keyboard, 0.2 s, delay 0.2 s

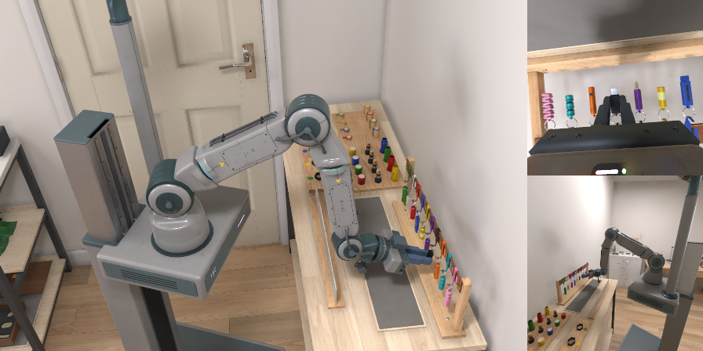R 341 1123 1032, 93 37 7, -6 -2 100, 16. Base. Camera 1218, -5 62 78, 100 7 0

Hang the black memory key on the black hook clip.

> z13
